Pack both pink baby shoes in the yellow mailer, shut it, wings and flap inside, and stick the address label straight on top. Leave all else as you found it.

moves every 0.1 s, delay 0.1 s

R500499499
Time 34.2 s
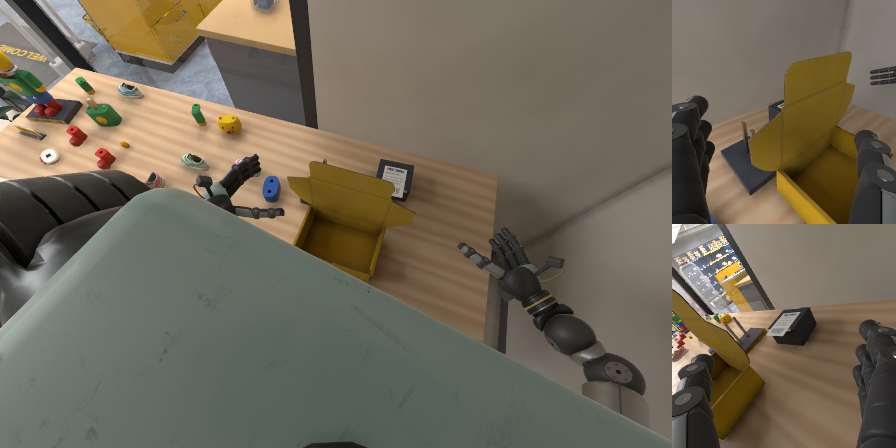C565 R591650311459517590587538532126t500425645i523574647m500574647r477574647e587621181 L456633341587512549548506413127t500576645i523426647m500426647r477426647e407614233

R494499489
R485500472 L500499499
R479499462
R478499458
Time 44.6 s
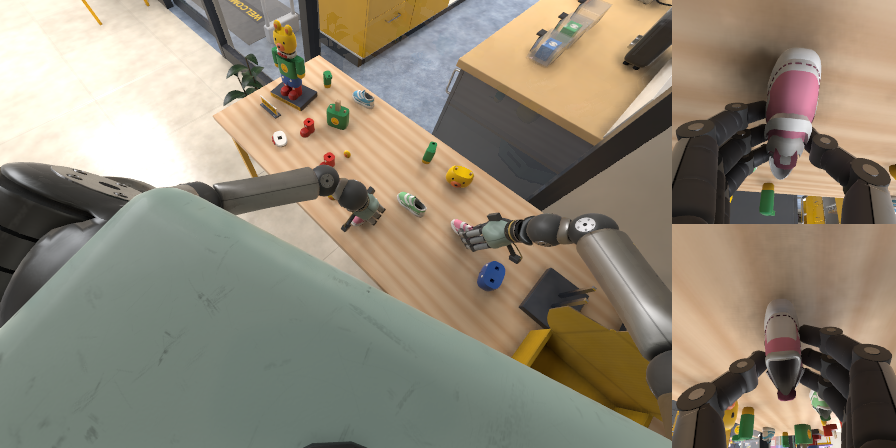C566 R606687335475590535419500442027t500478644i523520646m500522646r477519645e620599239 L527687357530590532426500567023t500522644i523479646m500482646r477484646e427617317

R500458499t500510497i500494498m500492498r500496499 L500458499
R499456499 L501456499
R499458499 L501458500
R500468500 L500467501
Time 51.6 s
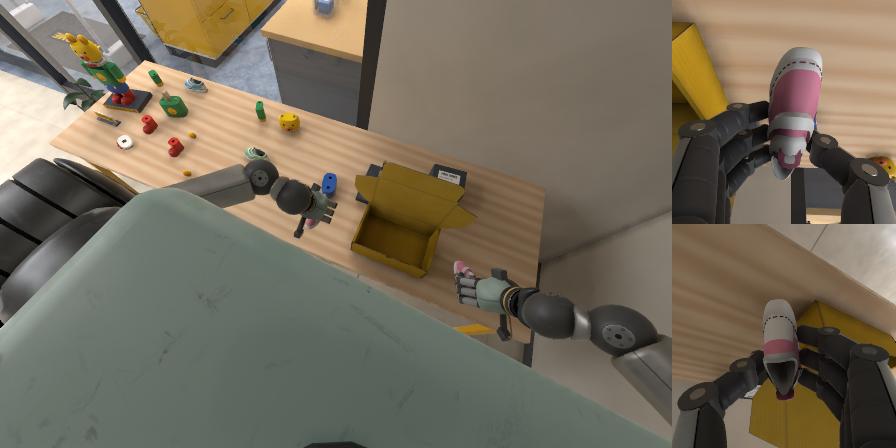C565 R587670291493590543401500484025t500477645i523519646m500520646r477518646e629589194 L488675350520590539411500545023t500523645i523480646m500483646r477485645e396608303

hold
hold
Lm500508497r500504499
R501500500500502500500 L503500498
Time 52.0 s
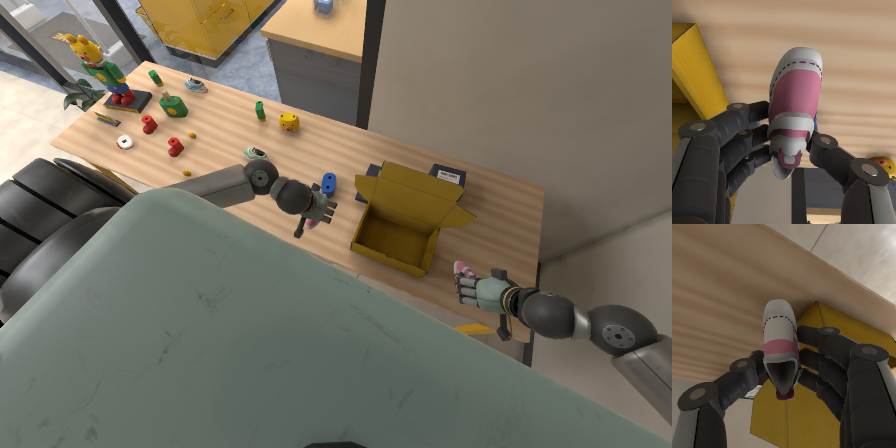C565 R587670291493590543401500484025t500477645i523519646m500520646r477518646e628589195 L488675350520590539410500545023t500523645i523480646m500483646r477485645e396608303

R509504506500515500500 L525502494
R518509513500528500500 L548504489
R522512516501532500500t500511497r500498500 L559505487
R522511515501528500500 L560505487
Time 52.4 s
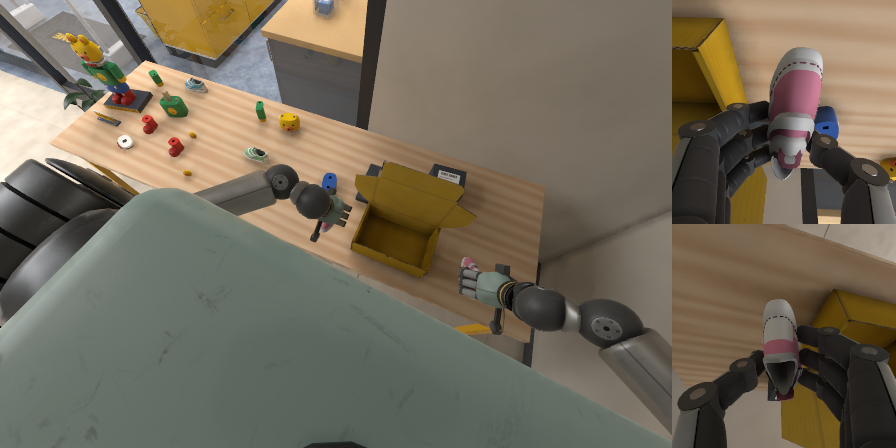C565 R595673297508590543402500518025t500477645i523519646m500520646r477518646e626595198 L505677347520590539410500545023t500523645i523481646m500483646r477485646e412619304

R512506508500516500500 L558504487501501500500
R503501503 L557504486
R499498499500501499500 L556505487
L552505488
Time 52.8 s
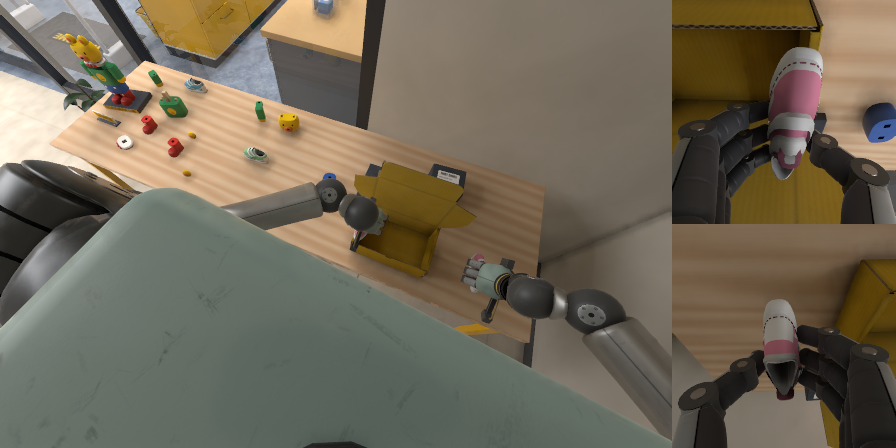C565 R598675299514590541405500533025t500477645i523519646m500520646r477518646e624598200 L528679342519590539411500545023t500523645i523481646m500483646r477485646e428624307

L533502492
L510500497
R498499500
hold
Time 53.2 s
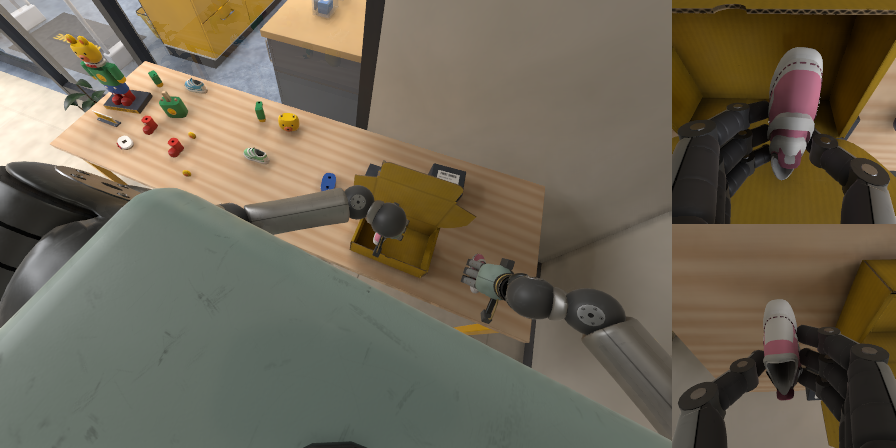C565 R597675299514590541406500533025t500477645i523519646m500520646r477518646e623598200 L539680340519590539411500545023t500523645i523481646m500483646r477485646e441625310

hold
hold
hold
L499499500
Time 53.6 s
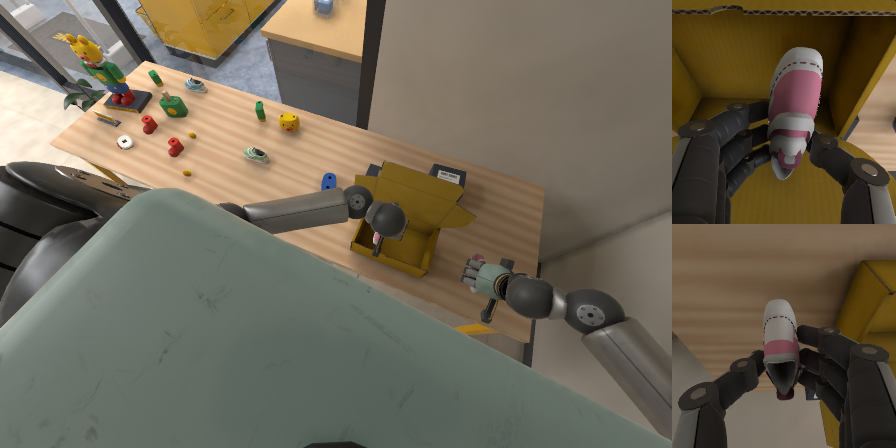C565 R598675299514590541405500533025t500477645i523519646m500520646r477518646e623598200 L540680340520590539411500545023t500523645i523481646m500483646r477485646e441625310

hold
hold
L500512504
L502525508
L501533506
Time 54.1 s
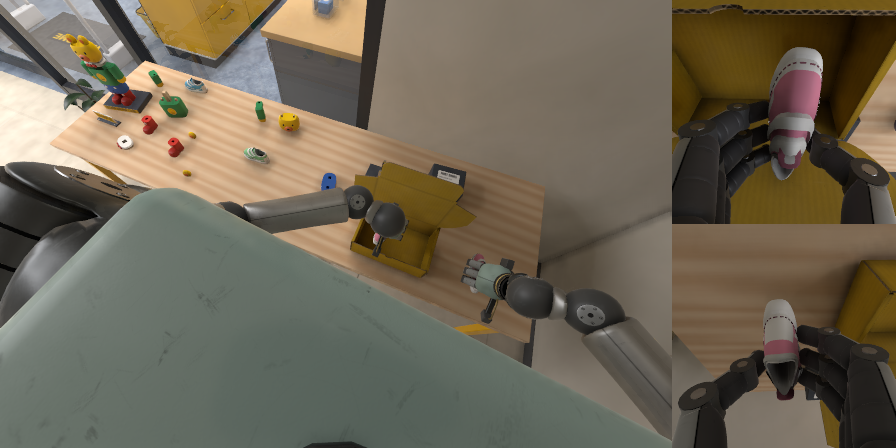C565 R598675299514590541405500533025t500477645i523519646m500520646r477518646e624598200 L540682341520590539411500545023t500523645i523481646m500483646r477485646e441624312

L499536502
L498533499
L498527499
L498521499
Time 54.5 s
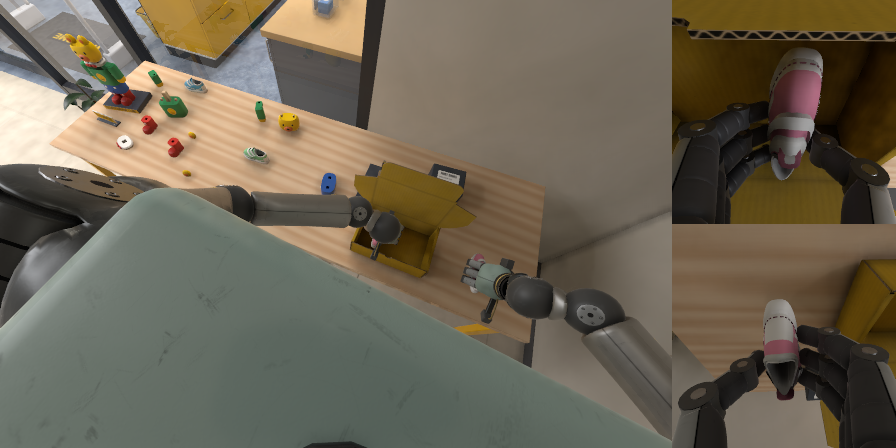C565 R598675299514590541405500533025t500477645i523519646m500520646r477518646e623598200 L540697342520590539411500545023t500523645i523481646m500483646r477485646e443620319

L499513499
L499506499
L499502499
hold
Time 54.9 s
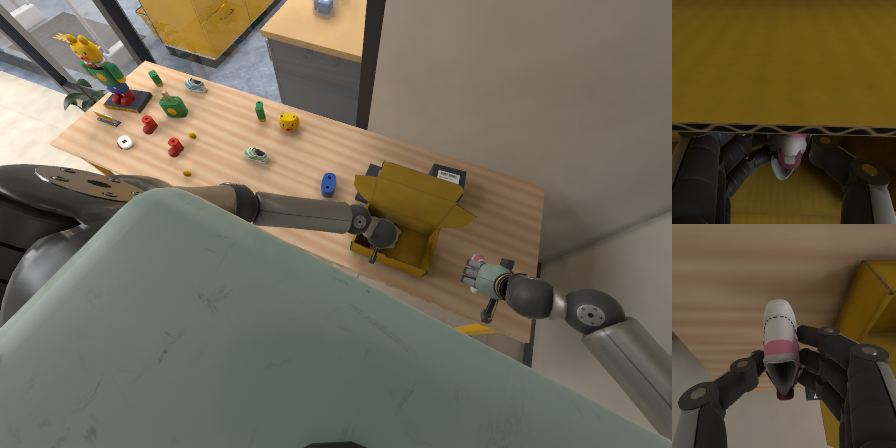C565 R598675299514590541405500533025t500477645i523519646m500520646r477518646e623598200 L540704342520590539411500545023t500523645i523481646m500483646r477485646e445619319

hold
L499499500t500494499i500503500m500504499r500502500
L499498500t500499500i500501500m500500501r500501500
Lt500501500i500499500m500499500r500499500
hold
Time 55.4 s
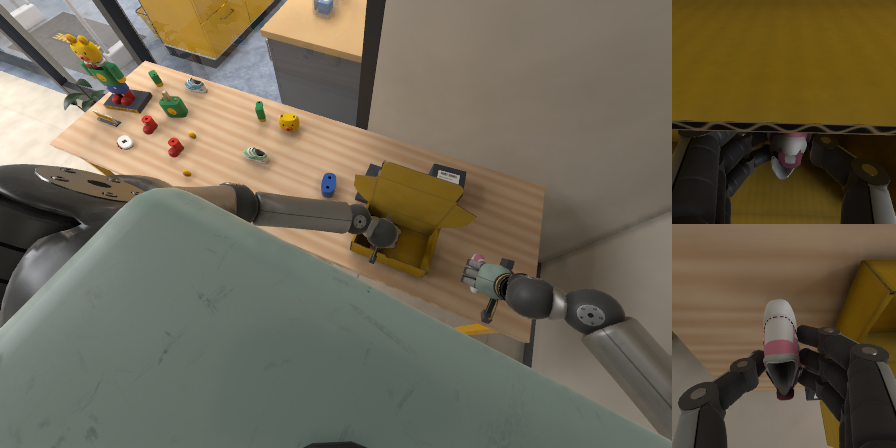C565 R598675299514590541405500533025t500477645i523519646m500520646r477518646e623598200 L540704342520590539411500545025t500524645i523480646m500482647r477484646e445619319

Lt500501499i500499499m500499499r500499499
L498496499i500499500r500498500
L498485499t500504500i500495500m500495500r500494500
L498472497t500508500i500490500m500488500r500488501
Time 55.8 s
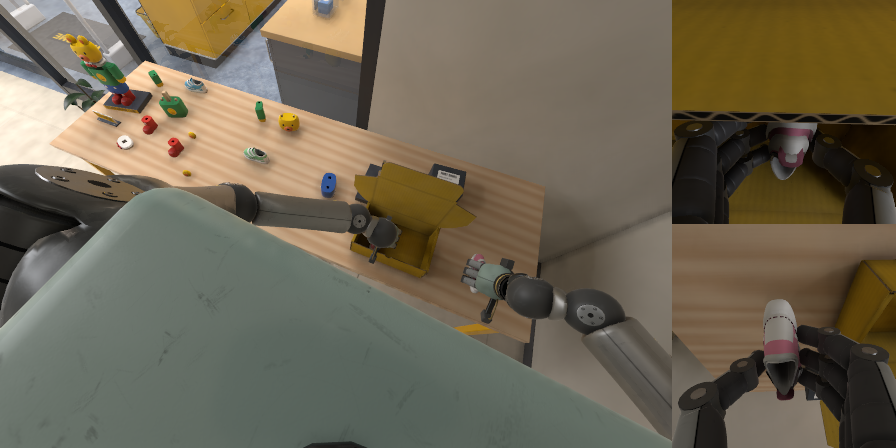C565 R598675299514590541405500533025t500477645i523519646m500520646r477518646e623598200 L540703342520590539411500545029t500526645i523478646m500480646r477483646e445619319

L498460494t500508500i500491500m500490500
L496454493500501500500t500504499i500495500
L491452497501505498500t500501500m500498500r500496500
L486454500502511495500
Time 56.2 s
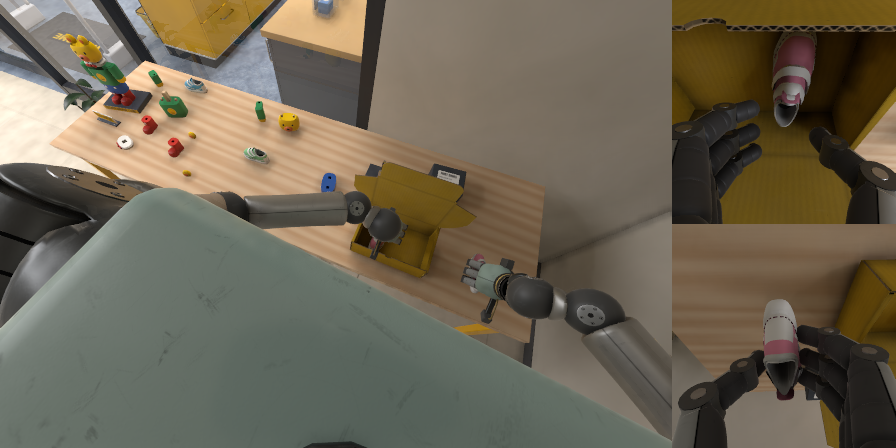C565 R598675299514590541405500533025t500477645i523519646m500520646r477518646e623598200 L538682340523589539413501549045t500532645i523470646m500470646r477472646e438622314

L482458505503518493500
L478461509503523491500r500499500
L477462510503524490500
R496499502 L477462510503525490500
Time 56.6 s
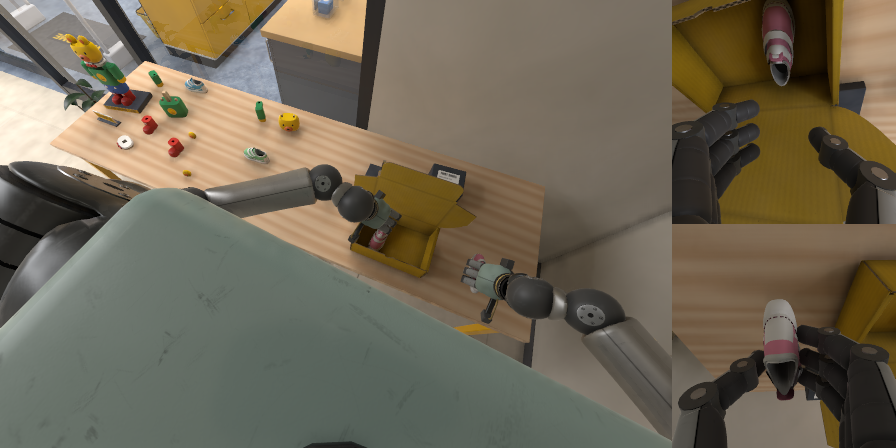C565 R598675299514590541405500533025t500477645i523519646m500520646r477518646e623598200 L531667343542584534429507570045t500532645i523470646m500470646r477470646e424618315

R483501511 L477461510503526490500
R469503520 L477461510503526490500
R462504525 L477461511503526490500
R460504526 L478462512503526489500
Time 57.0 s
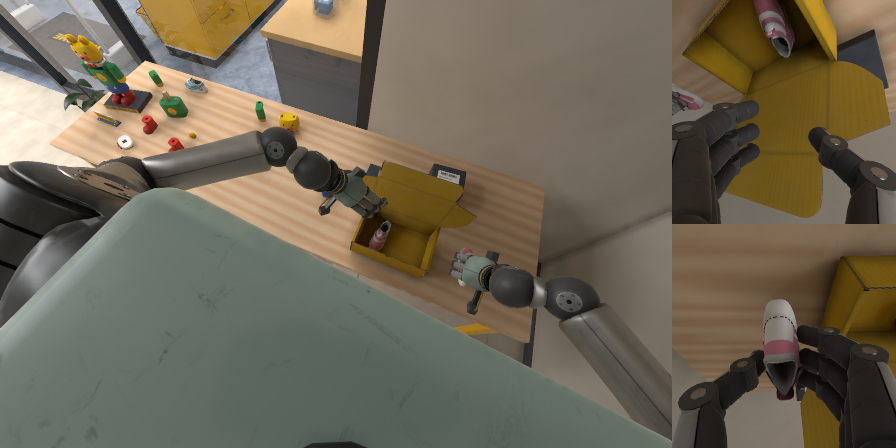C565 R589676305514590541405500533025t500477645i523519646m500520646r477518646e620604206 L522649347564575517462511592045t500532645i523470646m500470646r477470646e403601321

R461503526 L481464513503525489500
R461503524 L487470515503525489500
R461503525 L499479522503526489500
R463504525t500511496i500496499r500497499 L512490528503525490500
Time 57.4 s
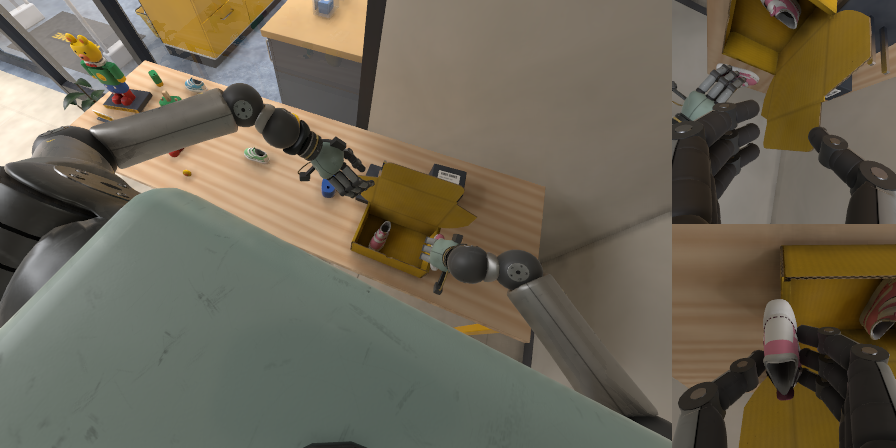C565 R572678317515590541406500533025t500477645i523519646m500520646r477518646e609615220 L516635353577564493502508600045t500532645i523470646m500470646r477470646e393586323

R465504524 L522499531503524491500
R467504522 L527503532503523491500
R477502514 L520502521502516494500
R492499504 L508500506501506498500
